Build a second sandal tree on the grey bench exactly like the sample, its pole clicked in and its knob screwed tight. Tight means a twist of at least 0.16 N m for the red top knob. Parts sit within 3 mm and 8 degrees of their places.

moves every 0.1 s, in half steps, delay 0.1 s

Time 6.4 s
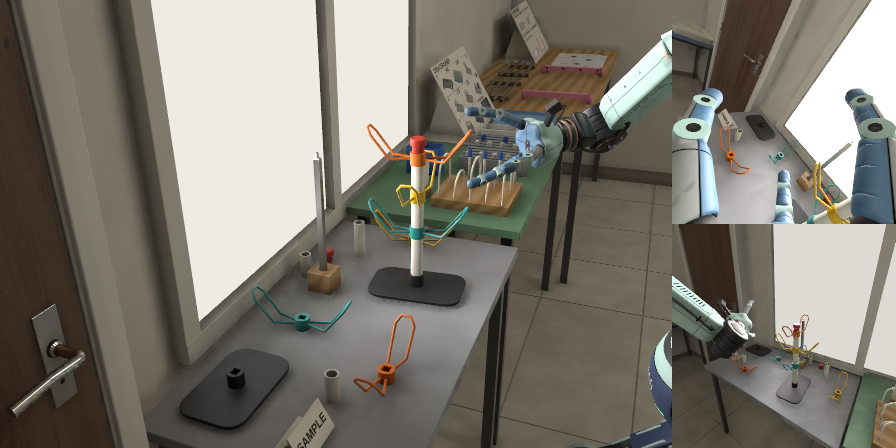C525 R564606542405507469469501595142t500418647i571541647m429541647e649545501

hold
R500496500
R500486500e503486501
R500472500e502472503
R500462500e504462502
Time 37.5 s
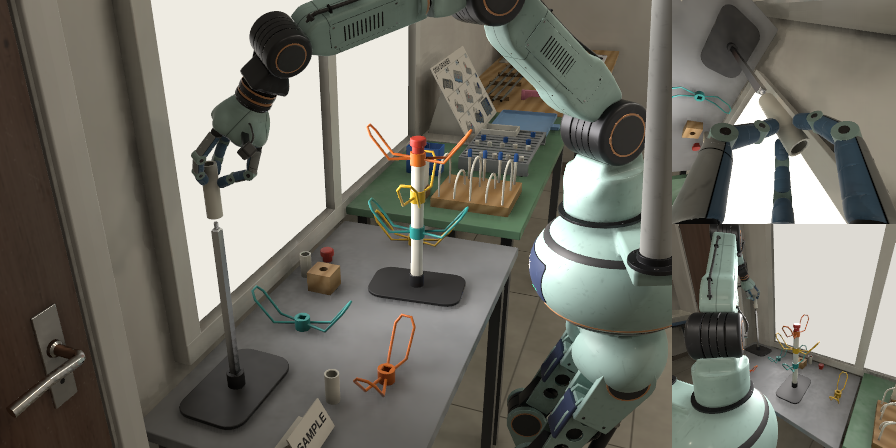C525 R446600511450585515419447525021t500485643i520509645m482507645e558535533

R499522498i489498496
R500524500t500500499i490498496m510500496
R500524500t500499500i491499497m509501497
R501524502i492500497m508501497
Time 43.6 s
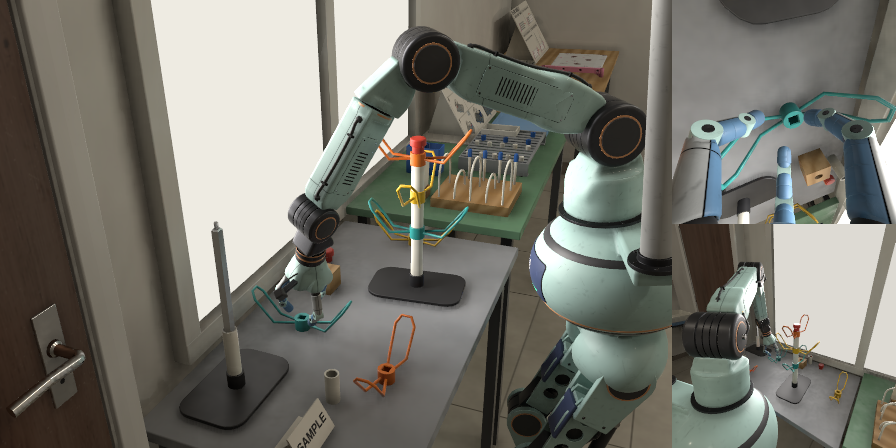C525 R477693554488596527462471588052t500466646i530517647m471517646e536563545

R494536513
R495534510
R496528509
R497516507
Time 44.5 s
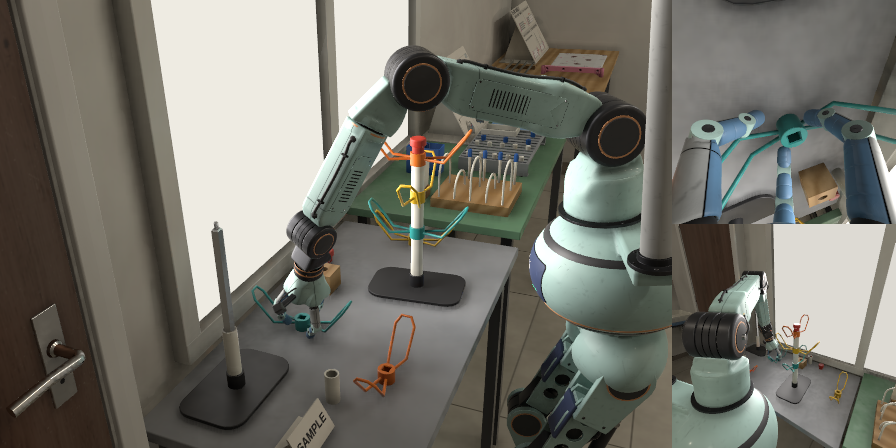C525 R475702558488596527461471587050t500467646i529517647m471517646e532571547

Rt500504500i496498500m504498500
Rt500504500i496497500m504498500
Rt500500501i499499500m501499500
Rt500507498i489494496m510494496
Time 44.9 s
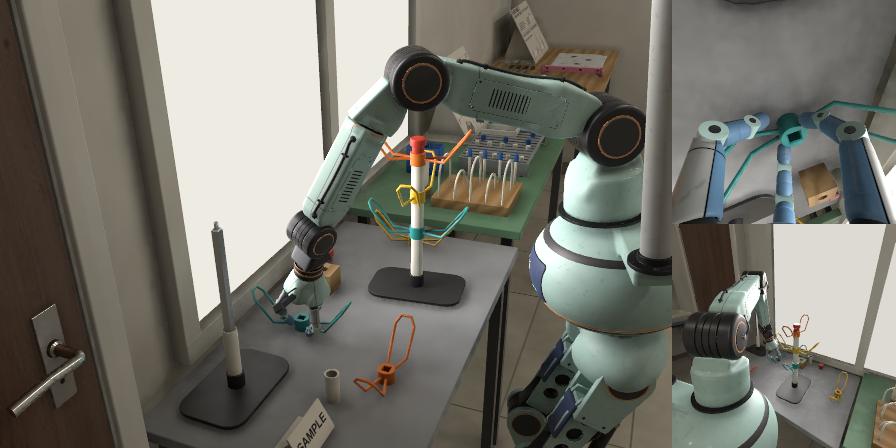C525 R475702558488596527461471587039t500473646i524514647m476514647e532571547

Rt500516493i478488488m521488489
Rt500522489i471484482m528484483
Rt500512494i475489487m524489487
R500496500t500503499i481494492m519495492
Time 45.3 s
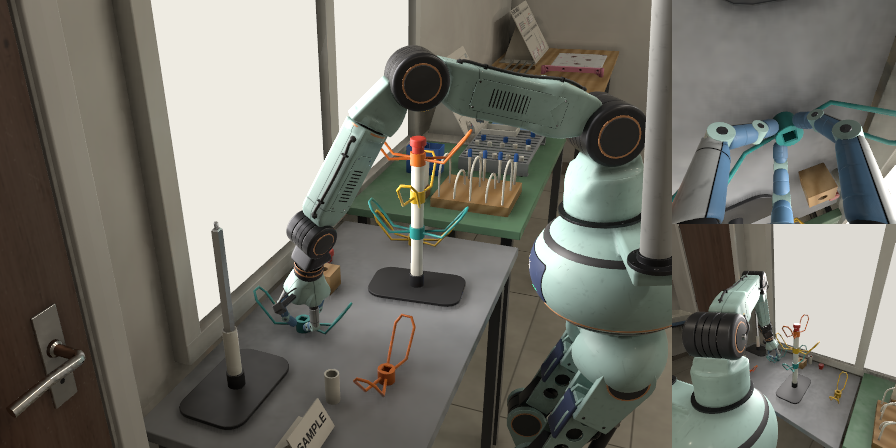C525 R475702558488596527461471587025t500485642i521507644m478507644e532571547

R500480500t500497502i489499497m512500497
R500464500t500496502i490500497m511501497
R500460500t500497501i490500497m511501497
R499466498t500497500i492500497m509501497
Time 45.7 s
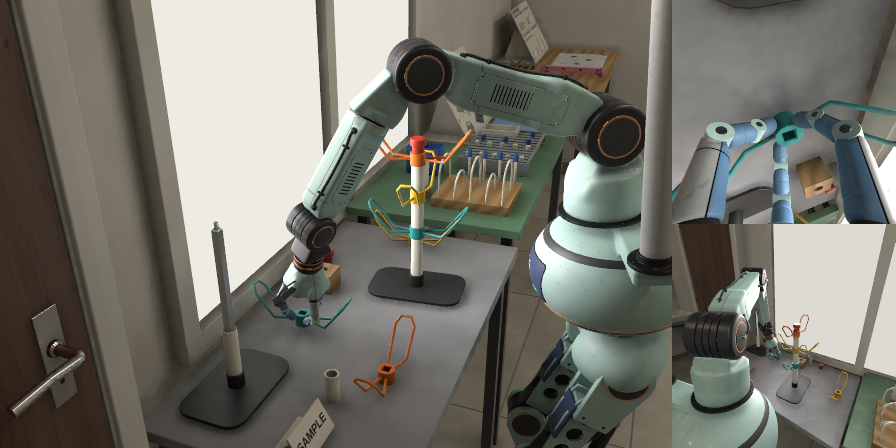C525 R475697558488596527461470587028t500481644i522508645m477508645e534568547

R499480498t500494503i500504502m500504502
R500494500i500505502m501504502
Ri499505501m502505501
Ri497503500m503503500
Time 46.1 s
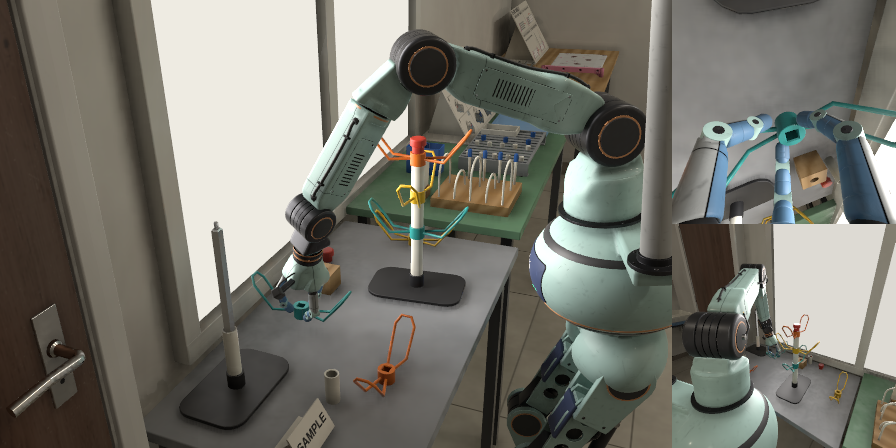C525 R475694557488596527461471587036t500475646i524512647m476512647e535564547

Rm503502500
Rm503501500
Ri496500499
Ri496499499m504499499
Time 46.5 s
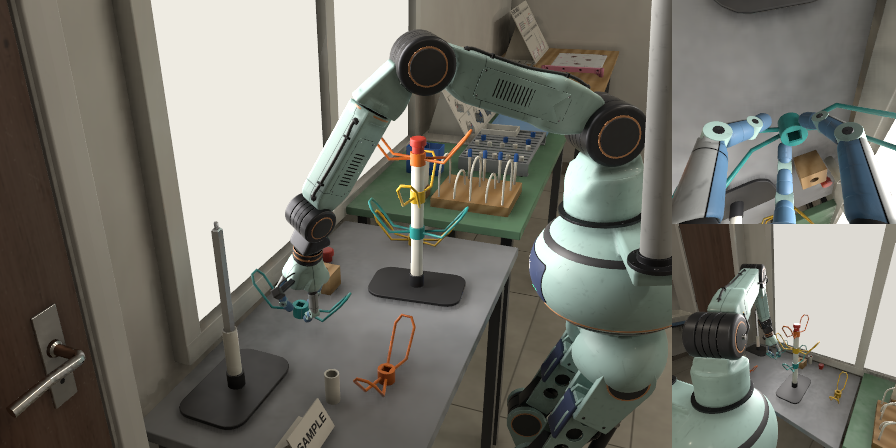C525 R475694557488596527461471587038t500475647i524515648m477515648e535564547

hold
R500496500i495498498m505498498
R497476495499492498500
R495454489499484498500i495498498m505498498
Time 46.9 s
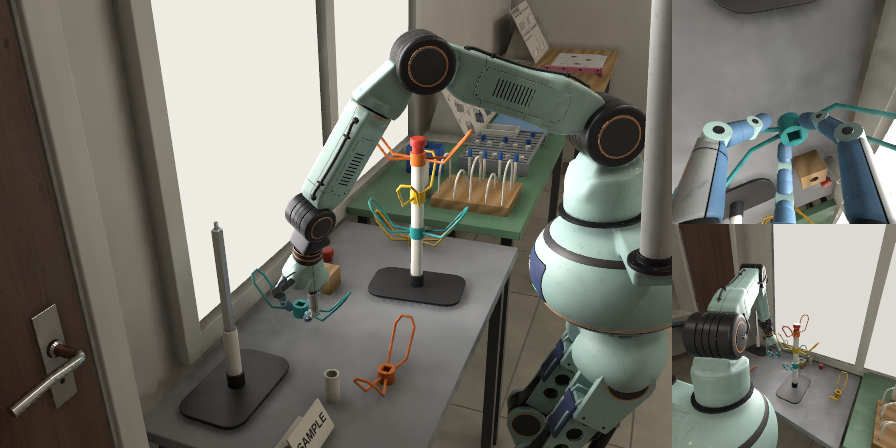C525 R475693557488596527461471587037t500475647i523514647m477514647e535564547

R492430484499478498500i495498498
R490412480499474498500m506499498
R489402479499470498500i494498498m506499498
R489400479501468497500
